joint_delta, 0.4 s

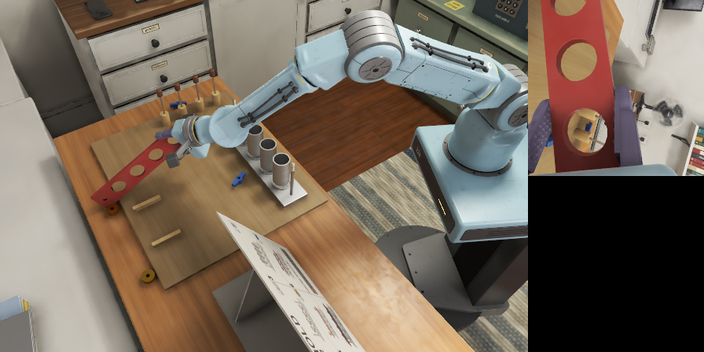R joints -11 57 -16 79 -139 24 -131, 839 -36 1008, 85 -33 -41, 45 5 89, 56. Torso joints 581. Camera 640 693 1703, -4 -64 -76, -100 7 -2

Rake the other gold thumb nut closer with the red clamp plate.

R464471513554510535486491 T498
